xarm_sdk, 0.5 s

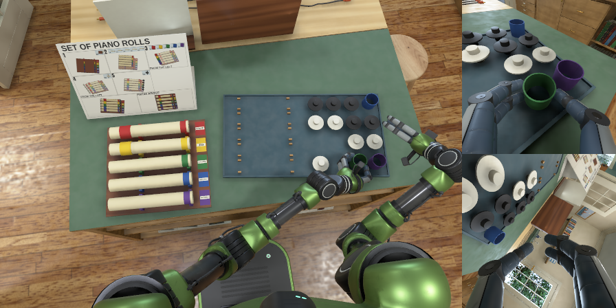R 516 -515 173, 80 54 -27, -13 59 79, 17, tips 0 -18 145, 12 17 147, -12 16 147. L 427 -434 36, 60 -58 -56, -69 -72 0, 45, tips 0 32 146, 12 -31 147, -12 -30 147. Base. Camera 159 47 1194, 30 -3 -95, -12 -99 0
right.set_servo_cartesian([516.3, -515.1, 173.1, 108.9, 32.9, 134.3])
right.set_gripper_position(116)
right.move_thumb(0.0, -17.7, 145.3)
right.move_index(11.5, 16.8, 146.8)
right.move_middle(-11.5, 16.4, 146.5)
left.set_servo_cartesian([426.6, -434.3, 36.2, 179.8, -56.0, -43.8])
left.set_gripper_position(304)
left.move_thumb(0.0, 31.6, 146.0)
left.move_index(11.5, -31.2, 146.7)
left.move_middle(-11.5, -30.1, 146.8)
base.move(0.0, 0.0, 0.0)

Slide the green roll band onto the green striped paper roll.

right.set_servo_cartesian([516.2, -515.0, 173.1, 108.9, 32.9, 134.3])
right.set_gripper_position(117)
right.move_thumb(0.0, -17.3, 145.9)
right.move_index(11.5, 16.7, 146.8)
right.move_middle(-11.5, 16.7, 146.6)
left.set_servo_cartesian([426.6, -434.3, 35.2, 179.8, -55.9, -43.9])
left.set_gripper_position(185)
left.move_thumb(0.0, 19.8, 142.3)
left.move_index(11.5, -22.3, 144.5)
left.move_middle(-11.5, -22.4, 144.7)
base.move(0.0, -0.1, 0.0)
